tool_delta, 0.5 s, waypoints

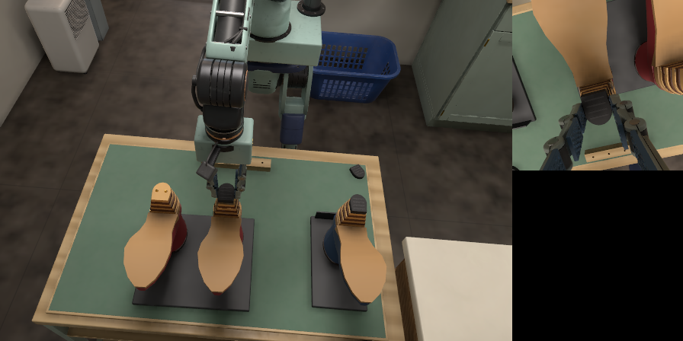R -29 667 427, 0 100 0, -100 0 4, 34. Base. Camera 932, 4 82 58, 100 -5 0

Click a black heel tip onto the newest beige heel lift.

R495500510500500500488 B500500500
